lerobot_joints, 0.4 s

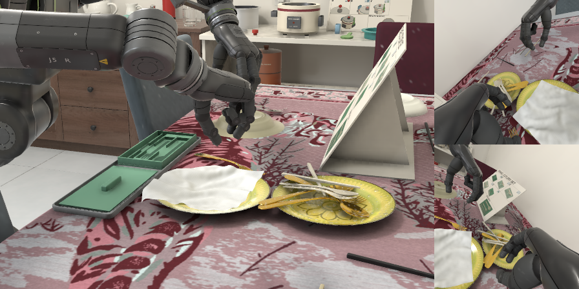R joints 80 89 -77 91 132 -52 -47, 463 -438 925, 10 28 -95, 80 55 25, 18, tips 15 30 124, 24 64 126, 6 63 125, -10 40 66, -21 39 60. L joints 107 3 -101 86 84 -43 46, 468 -189 928, -12 -15 -98, -68 74 -3, 54, tips 15 -12 124, 23 -81 125, 6 -82 125, -10 -40 66, -22 -39 59. Torso joints 228. Base. Camera 479 -1302 1197, -3 95 -32, 100 3 -1
{"right_j1.pos": 80.1, "right_j2.pos": 88.9, "right_j3.pos": -77.2, "right_j4.pos": 90.9, "right_j5.pos": 132.3, "right_j6.pos": -52.4, "right_j7.pos": -46.6, "right_grip.pos": 19, "right_thumb_x.pos": 15.2, "right_thumb_y.pos": 30.3, "right_thumb_z.pos": 124.4, "right_index_x.pos": 23.7, "right_index_y.pos": 63.7, "right_index_z.pos": 125.8, "right_middle_x.pos": 5.9, "right_middle_y.pos": 63.0, "right_middle_z.pos": 125.2, "right_ring_x.pos": -9.6, "right_ring_y.pos": 40.1, "right_ring_z.pos": 66.1, "right_little_x.pos": -21.1, "right_little_y.pos": 39.1, "right_little_z.pos": 59.9, "left_j1.pos": 106.6, "left_j2.pos": 3.2, "left_j3.pos": -101.2, "left_j4.pos": 85.8, "left_j5.pos": 83.5, "left_j6.pos": -43.4, "left_j7.pos": 45.8, "left_grip.pos": 56, "left_thumb_x.pos": 15.2, "left_thumb_y.pos": -12.4, "left_thumb_z.pos": 124.1, "left_index_x.pos": 23.5, "left_index_y.pos": -81.4, "left_index_z.pos": 125.2, "left_middle_x.pos": 6.0, "left_middle_y.pos": -81.6, "left_middle_z.pos": 124.8, "left_ring_x.pos": -10.0, "left_ring_y.pos": -40.0, "left_ring_z.pos": 66.1, "left_little_x.pos": -21.7, "left_little_y.pos": -38.9, "left_little_z.pos": 59.5, "t1.pos": 228.0, "forward.pos": 0.0, "left.pos": 0.0, "turn_left.pos": 0.0}

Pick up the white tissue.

{"right_j1.pos": 79.9, "right_j2.pos": 89.1, "right_j3.pos": -77.3, "right_j4.pos": 90.4, "right_j5.pos": 133.3, "right_j6.pos": -52.3, "right_j7.pos": -47.6, "right_grip.pos": 19, "right_thumb_x.pos": 15.3, "right_thumb_y.pos": 30.3, "right_thumb_z.pos": 124.4, "right_index_x.pos": 23.8, "right_index_y.pos": 63.5, "right_index_z.pos": 125.2, "right_middle_x.pos": 5.9, "right_middle_y.pos": 63.2, "right_middle_z.pos": 125.3, "right_ring_x.pos": -9.7, "right_ring_y.pos": 40.1, "right_ring_z.pos": 66.2, "right_little_x.pos": -20.6, "right_little_y.pos": 38.6, "right_little_z.pos": 60.1, "left_j1.pos": 107.5, "left_j2.pos": 0.8, "left_j3.pos": -102.7, "left_j4.pos": 84.1, "left_j5.pos": 85.3, "left_j6.pos": -44.3, "left_j7.pos": 42.8, "left_grip.pos": 57, "left_thumb_x.pos": 15.3, "left_thumb_y.pos": -12.1, "left_thumb_z.pos": 124.1, "left_index_x.pos": 23.4, "left_index_y.pos": -81.8, "left_index_z.pos": 125.1, "left_middle_x.pos": 6.0, "left_middle_y.pos": -81.7, "left_middle_z.pos": 124.8, "left_ring_x.pos": -10.0, "left_ring_y.pos": -40.1, "left_ring_z.pos": 66.2, "left_little_x.pos": -21.4, "left_little_y.pos": -38.9, "left_little_z.pos": 59.6, "t1.pos": 227.2, "forward.pos": -0.1, "left.pos": 0.3, "turn_left.pos": 0.0}
